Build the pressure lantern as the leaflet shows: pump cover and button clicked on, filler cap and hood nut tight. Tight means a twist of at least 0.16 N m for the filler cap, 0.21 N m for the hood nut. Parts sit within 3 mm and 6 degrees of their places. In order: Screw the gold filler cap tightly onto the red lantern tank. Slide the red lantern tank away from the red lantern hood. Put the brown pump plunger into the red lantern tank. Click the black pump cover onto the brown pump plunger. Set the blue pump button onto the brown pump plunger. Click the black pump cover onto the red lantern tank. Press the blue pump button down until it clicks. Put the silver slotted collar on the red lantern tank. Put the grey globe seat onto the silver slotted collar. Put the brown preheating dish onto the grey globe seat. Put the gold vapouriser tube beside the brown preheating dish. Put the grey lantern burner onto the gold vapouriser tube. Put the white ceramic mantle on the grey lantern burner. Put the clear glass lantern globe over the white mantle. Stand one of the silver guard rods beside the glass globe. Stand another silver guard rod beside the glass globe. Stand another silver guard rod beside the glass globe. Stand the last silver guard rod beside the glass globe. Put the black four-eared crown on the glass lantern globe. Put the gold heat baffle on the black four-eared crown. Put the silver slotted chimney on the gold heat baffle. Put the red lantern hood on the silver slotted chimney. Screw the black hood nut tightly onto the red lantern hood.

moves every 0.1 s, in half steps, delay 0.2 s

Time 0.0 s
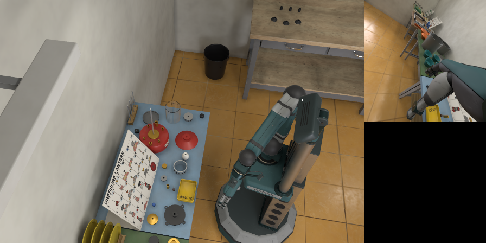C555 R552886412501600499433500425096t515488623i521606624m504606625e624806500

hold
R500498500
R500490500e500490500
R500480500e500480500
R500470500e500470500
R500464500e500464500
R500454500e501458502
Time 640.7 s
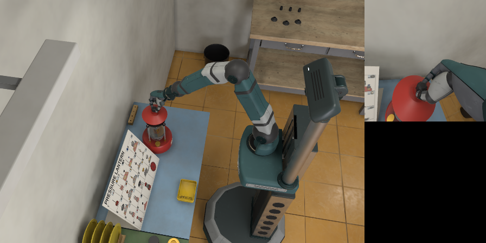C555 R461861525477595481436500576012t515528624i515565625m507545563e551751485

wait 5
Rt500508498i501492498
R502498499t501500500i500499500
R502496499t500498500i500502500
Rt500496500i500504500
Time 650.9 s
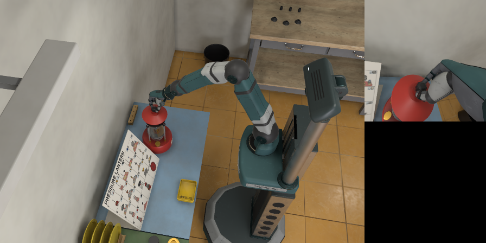C555 R461860525483597483430500571013t515527624i515566625m506545563e551751485

R500500500498502501500
hold
R503500501497506504500
R503500501496508504500
R503500501493512508500
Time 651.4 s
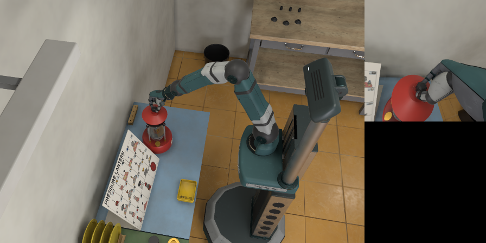C555 R461860525482597483431500572013t515527624i515565625m506545563e551751485

R503502501493514508500
R503500501493514508500
R503500501493512508500
R503502501494514510500
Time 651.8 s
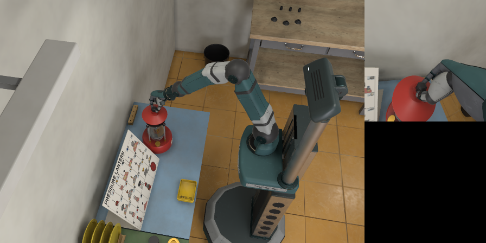C555 R461860525475595480437500578013t515527624i515565625m506545563e551751485

R503502501494514510500
R503502501494512510500
R503502501495510507500t502507499
R503500501496506506500
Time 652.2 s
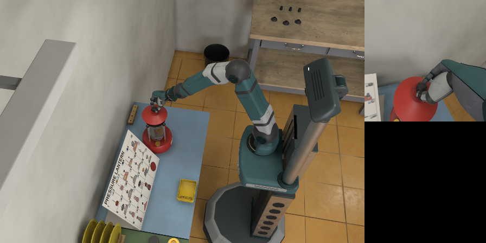C555 R461860525467592478444500583013t514527624i515565625m506545563e552751485

R503500501497504504500
hold
hold
hold
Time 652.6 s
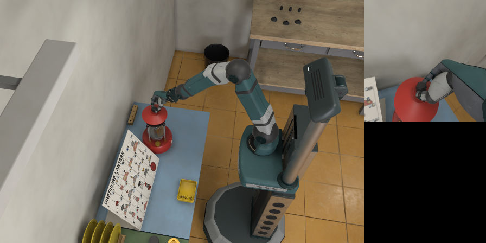C555 R461860525463590477448500585013t515527624i515566625m506545563e552751485

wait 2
Rt501504499i501497499
R500498500t499500500i500499500
Rt500498500i500502500
Rt500496500i500504500
R500500500501498497500t500493500i500508500m500500502
R498500501504494496500m500499506
R497500499506488490500t500497500i500504500
R497500499511482486500m500500506
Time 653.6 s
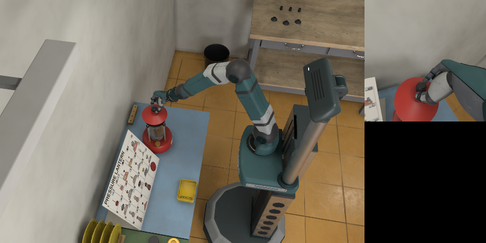C555 R461860525463590477448500585020t515523624i515570625m506545563e552751485

R496500500514476482500m500500506
R495498498515472481500
R495498498515470481500m500500503
R495498498516470483500
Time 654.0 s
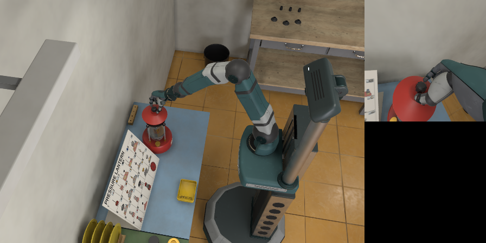C555 R461860525474595480438500578024t515520624i515574626m506544571e551751485

R496498497517470485500m500500501
R496498496518470487500
R497500495518470487500
R496500496519470488500
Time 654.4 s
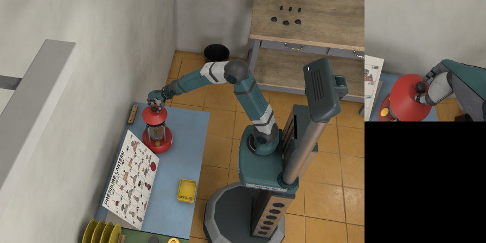C555 R461860525490599488423500564024t515520624i515574626m506544574e550752485

R498500496519468488500
R498500496520468490500
R498498496521468492500
R497500495521470494500
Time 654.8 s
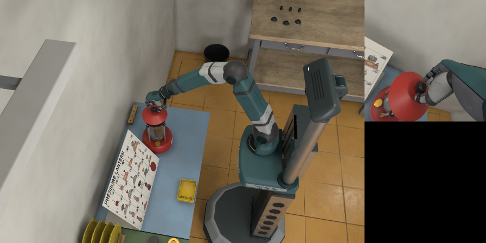C555 R460860525500600500411500545024t515520624i515574626m506544574e549752485

R499500494521470494500
R499500494521470494500
R500500496522470496500
R502502495523470497500
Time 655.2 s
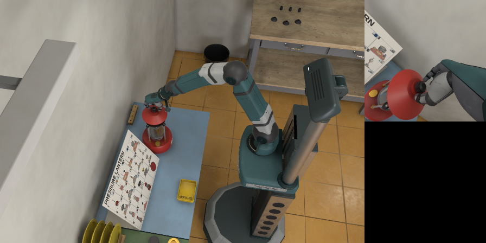C555 R460860524503599515403500524024t515520624i515574626m506544574e549752484

R502502495524470499500
R502500495524472499500
R502500495522474500500
R503502496521478501500
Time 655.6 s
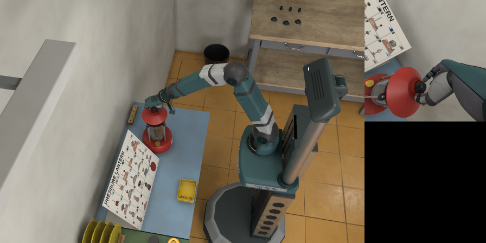C555 R460860524501595532400500503024t515520624i515574626m506544574e549751483

R501502497514484502500
R499502498510490502500
hold
hold
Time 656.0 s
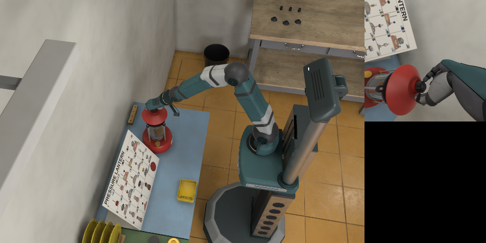C555 R460860524494589545401500487024t515520624i515574626m506544574e550751482

hold
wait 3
Rt500505500i500494500
hold
Ri500494500
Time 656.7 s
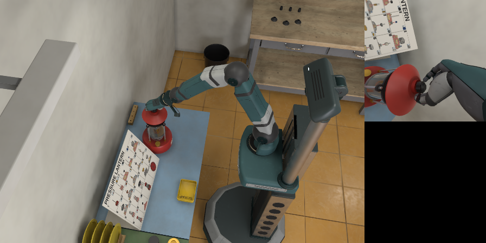C555 R460861524493588546401500485024t515520624i515574626m506544574e550751482

Rt500504500i500494500
Ri500494500
Rt500501500i500499500
Rt501505499i501493498m500500499
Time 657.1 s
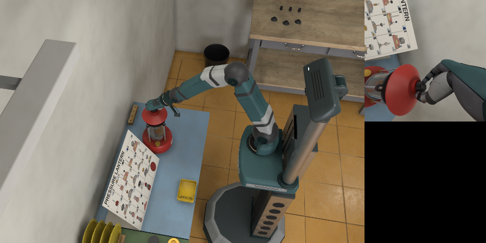C555 R460861524493588546401500485016t515525624i515568626m506544574e550751482

R501500502497502499500t501512497i502487496m500500497
R501498502496504500500t502517495i503482494
R501498502493506499500i502483495m500500497
R501498502491508500500i502483495m500500497
R501498502490510498500m500500497
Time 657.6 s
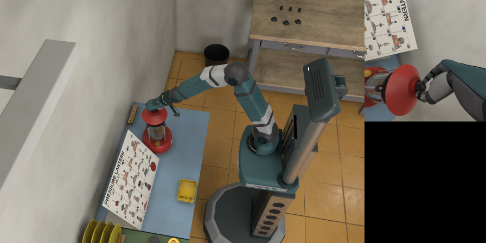C555 R460861524494589545401500487013t515527624i516566625m506544572e550751482

R501498502488512499500i503482495m500500497
R501498502488512499500m500500497
R501498502488512499500
R501498502488514499500m500500497
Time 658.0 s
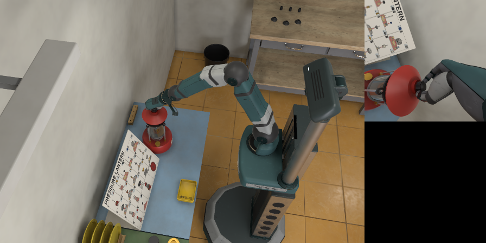C555 R460861524498592539400500494013t515527624i515566625m506544568e550751482

R501498502489514501500
R501498502489514501500
R501498502489512501500m500501498
R501498502491512500500
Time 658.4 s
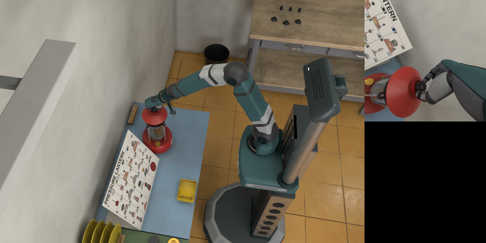C555 R460860524501595532400500503013t515527624i516566626m507544565e549751483

R501498502493510499500
R501498502496506500500
hold
hold
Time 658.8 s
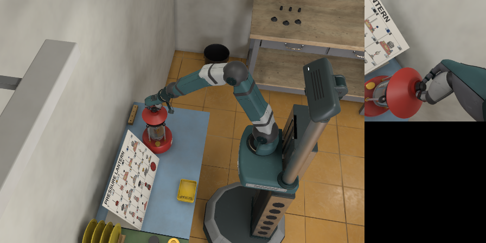C555 R460860524503597525401500511013t515527624i516566626m507545563e549752483

R500500500497502499500
R500500500496504500500
R501498502494508501500
R501498502492512502500
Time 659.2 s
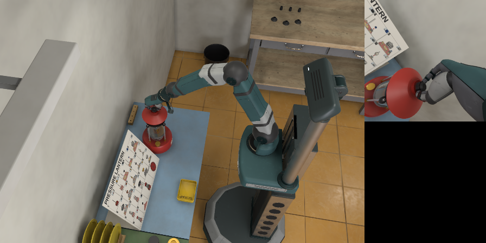C555 R460860524503597524401500512013t515527624i516566626m507545563e549752483

R501498502489514501500
R501498502489514501500
R501500502490516503500
R501498502488516504500
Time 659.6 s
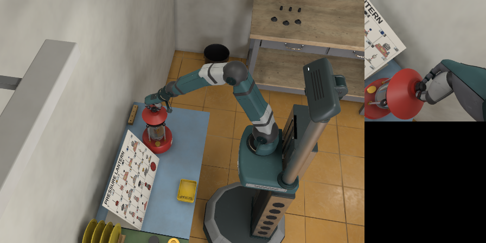C555 R460860524504598518402500520013t515527624i516566626m507545563e549752484

R503498501488516504500
R501500502488516504500
R503500501490514503500
R503498501492512502500t501513497i501485495
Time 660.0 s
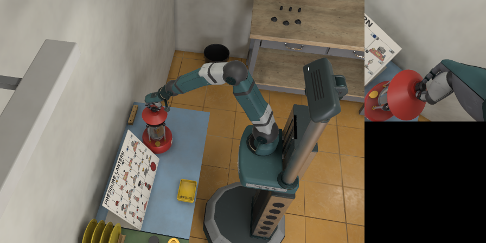C555 R460860524503599510405500530013t515527624i516566626m507545563e549752484

R501500502494510501500t501514497
R503500501496506502500t502516496i502483494
R503498501498504501500
hold
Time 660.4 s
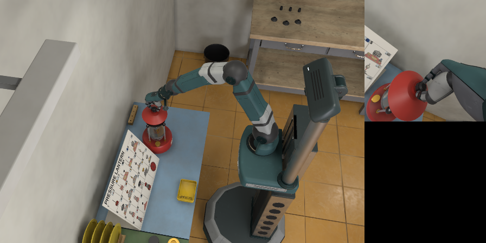C555 R460860525502600504408500539014t515527624i515565625m507545563e549752484

Rt501515496
hold
hold
hold
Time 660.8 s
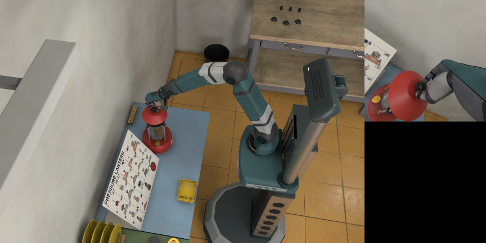C555 R460860525501600503408500540013t516527624i515566625m507545563e549752484

R502500499498502501500
R502500499496506502500
R503498501495510503500
R501498502493512504500
R503500501491514504500
R503500501491514504500
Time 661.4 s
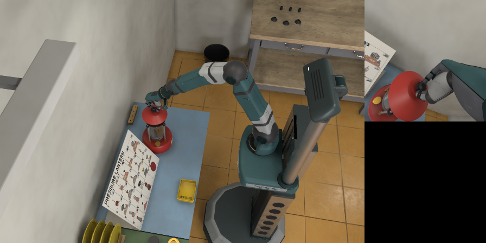C555 R460860525500600501410500543013t516527624i515566625m507545563e549752485

R503500501491514504500t499513497i502485496
R503498501492514506500t500514496i503483495
R503498501492514506500t499509498i502488497
R504500503492514506500t500511497i502486496
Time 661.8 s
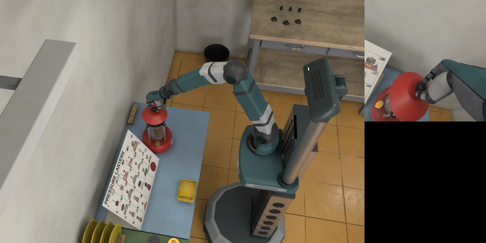C555 R460860525497600495414500552013t516527624i515566625m507545563e549752485

R504500503492514506500t500513497i502485496
R503500501492514506500t501515496i503483495
R503500501493510504500i503482495
R503500501495508503500
